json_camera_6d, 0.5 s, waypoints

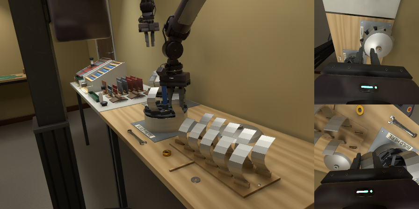R 77 -6 917, 10 95 31, -86 -8 50, 34. L -40 -350 1351, 8 96 28, 88 -20 42, 22. Base. Camera 1183, -8 -95 -29
{"right": {"position": [0.077, -0.006, 0.917], "rotation": [-0.500, 0.317, -0.806, -0.860, -0.077, 0.504], "gripper": 0.034}, "left": {"position": [-0.040, -0.350, 1.351], "rotation": [-0.460, -0.216, 0.861, 0.884, -0.198, 0.422], "gripper": 0.022}, "base": [0.000, 0.000, 0.000]}

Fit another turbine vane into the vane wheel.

{"right": {"position": [0.029, -0.040, 0.955], "rotation": [-0.045, 0.291, -0.956, -0.996, 0.063, 0.066], "gripper": 0.022}, "left": {"position": [-0.040, -0.350, 1.350], "rotation": [-0.456, -0.222, 0.862, 0.886, -0.200, 0.418], "gripper": 0.022}, "base": [0.000, 0.000, 0.000]}
